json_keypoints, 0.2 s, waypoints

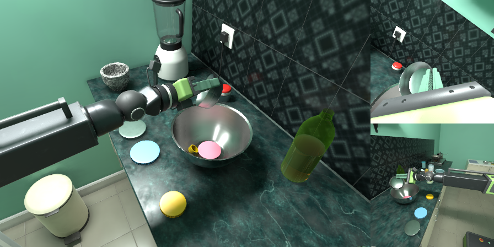R -53 998 265, -10 99 -14, 67 17 72, 6. Camera 399 655 646, -63 35 -69, 48 88 0
{"arm": {"points": [-40.6, 879.7, 281.6, -61.9, 995.6, 255.5, -44.2, 1000.2, 274.5]}}

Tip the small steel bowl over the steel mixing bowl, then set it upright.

{"arm": {"points": [-40.1, 880.2, 281.8, -61.6, 997.1, 262.7, -42.3, 999.6, 267.1]}}
